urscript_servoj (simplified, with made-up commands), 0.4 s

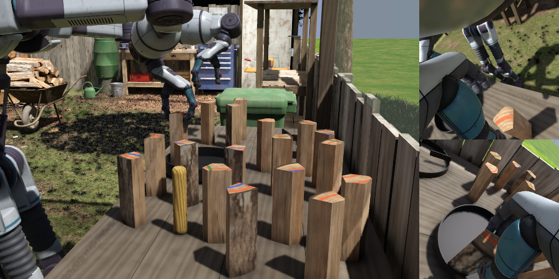R joints 104 1 -108 112 64 -99 137, 488 190 1044, -1 -1 -100, 91 -42 0, 56, tips 18 20 153, 30 96 154, 6 97 154. L joints 87 62 -76 76 114 -114 -122, 597 503 1116, 1 0 -100, 79 61 0, 91, tips 22 -2 153, 30 -113 154, 6 -114 154. Torso joints 559. Base. Camera 563 -1286 1344, 2 97 -26, 100 -2 -1
right: servoj([1.8230, 0.0127, -1.8784, 1.9528, 1.1128, -1.7303, 2.3899])
right: rq_move(136)
right: set_thumb([0.018, 0.020, 0.153])
right: set_index([0.030, 0.096, 0.154])
right: set_middle([0.006, 0.097, 0.154])
left: servoj([1.5185, 1.0873, -1.3242, 1.3224, 1.9945, -1.9882, -2.1362])
left: rq_move(60)
left: set_thumb([0.022, -0.002, 0.153])
left: set_index([0.030, -0.113, 0.154])
left: set_middle([0.006, -0.114, 0.154])
set_torso([0.559])
set_base([0.000, 0.000, 0.0000])

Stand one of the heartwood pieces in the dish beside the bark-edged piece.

right: servoj([1.8535, 0.0229, -1.8555, 1.9592, 1.1442, -1.7352, 2.3736])
right: rq_move(109)
right: set_thumb([0.021, 0.013, 0.153])
right: set_index([0.030, 0.104, 0.154])
right: set_middle([0.006, 0.103, 0.154])
left: servoj([1.5175, 1.0870, -1.3247, 1.3226, 1.9945, -1.9877, -2.1359])
